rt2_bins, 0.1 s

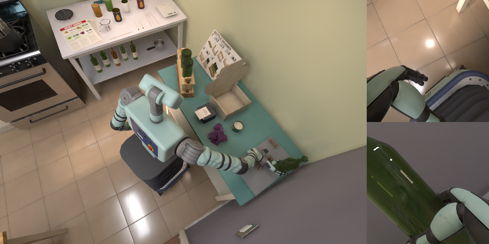R 513 -685 879, 76 -65 0, -65 -76 0, 70, tips 13 -1 105, 17 86 105, 3 78 105. L 33 268 468, 15 -77 -62, -1 -63 78, 81, tips 13 10 103, 18 -89 104, 3 -90 105. Base. Camera -169 -360 2036, 33 29 -90, 72 -69 4

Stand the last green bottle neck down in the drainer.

0 128 128 132 128 128 128 85 128 127 129 128 128 128 128 127 128 128 128 128 128 128 128 0 128 128 128 128 128 128 128 128 128 128 128 128
